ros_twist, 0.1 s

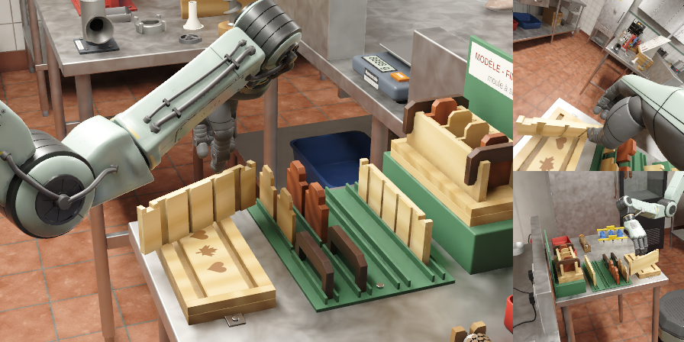R 578 320 140, -7 5 -100, 1 100 5, 30, tips 19 32 148, 27 81 150, 5 80 150, -16 81 145. Base. Camera 237 -780 694, 31 84 -45, 94 -35 0

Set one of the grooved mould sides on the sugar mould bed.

twist: {linear: {x: -0.016, y: -0.003, z: -0.007}, angular: {x: 0.02, y: 0.17, z: -1.48}}
gripper: {position: 0.030}
thumb: {thumb_x: 0.000, thumb_y: 0.000, thumb_z: 0.000}
index: {index_x: 0.000, index_y: 0.000, index_z: 0.000}
middle: {middle_x: 0.000, middle_y: 0.000, middle_z: 0.000}
ring: {ring_x: 0.000, ring_y: 0.000, ring_z: 0.000}
cmd_vel: {linear: {x: 0.000, y: 0.000}, angular: {z: 0.00}}
